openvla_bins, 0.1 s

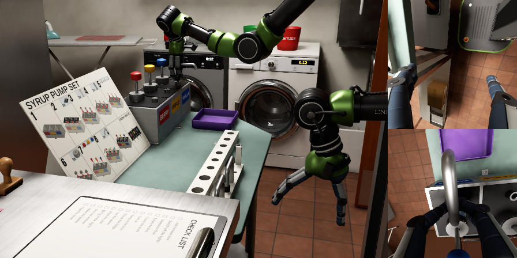R -62 -215 1650, 3 93 37, -29 36 -89, 0, tips 0 -11 145, 12 -4 140, -12 14 146. L 259 178 939, -24 89 39, 94 32 -16, 126, tips 0 75 145, 12 -74 147, -12 -74 147. Base. Camera 1340, -1 -94 -34

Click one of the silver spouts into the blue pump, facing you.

128 128 128 128 128 128 0 128 128 128 128 128 128 128 128 128 128 128 128 128 128 128 255 128 128 128 128 128 128 128 128 128 128 128 128
